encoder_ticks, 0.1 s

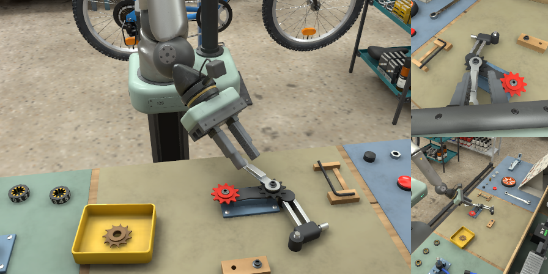R joints 5 18 8 124 -70 -28 -137, 592 119 950, 66 49 -58, 60 -80 1, 26. Torso joints 440. Base. Camera 1128 -21 1426, -78 10 -62, 13 99 -1
2107,2257,2133,3456,1254,1729,492,26,440,0,0,2048

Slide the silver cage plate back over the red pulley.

2058,2235,2119,3495,1444,1753,377,26,440,0,0,2048
